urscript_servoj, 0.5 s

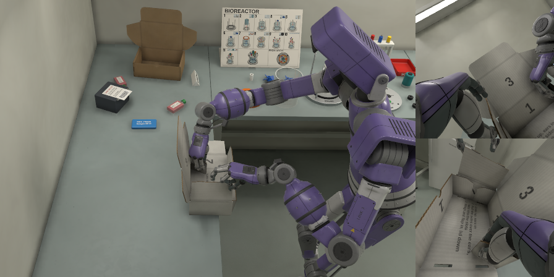R joints 68 29 -50 62 82 -67 -51, 550 -141 845, -11 1 -99, 40 92 -4, 0, tips 14 39 124, 19 51 125, 7 50 124, -10 43 55. L joints 32 30 -41 128 -18 -59 49, 488 61 976, 58 -12 -81, -79 16 -59, 61, tips 14 -9 124, 24 -85 126, 6 -85 125, -10 -40 66. Torso joints 480. Base. Camera 624 1122 2137, -5 -74 -67, -100 3 4
servoj([1.1894, 0.5142, -0.8680, 1.0881, 1.4326, -1.1705, -0.8843]) # right
rq_move(255) # right
set_thumb([0.014, 0.039, 0.124]) # right
set_index([0.019, 0.051, 0.125]) # right
set_middle([0.007, 0.050, 0.124]) # right
set_ring([-0.010, 0.043, 0.055]) # right
servoj([0.5639, 0.5190, -0.7218, 2.2283, -0.3078, -1.0300, 0.8466]) # left
rq_move(92) # left
set_thumb([0.014, -0.009, 0.124]) # left
set_index([0.024, -0.085, 0.126]) # left
set_middle([0.006, -0.085, 0.125]) # left
set_ring([-0.010, -0.040, 0.066]) # left
set_torso([0.480])
set_base([0.000, 0.000, 0.0000])

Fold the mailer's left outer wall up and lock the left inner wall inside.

servoj([1.1963, 0.4888, -0.8743, 1.0188, 1.4376, -1.1792, -0.9130]) # right
set_thumb([0.020, 0.070, 0.108]) # right
set_index([0.020, 0.036, 0.118]) # right
set_middle([0.004, 0.037, 0.117]) # right
servoj([0.6528, 0.2325, -0.7541, 2.0608, -0.3478, -1.3646, 0.7844]) # left
rq_move(94) # left
set_thumb([0.016, -0.010, 0.125]) # left
set_middle([0.006, -0.086, 0.125]) # left
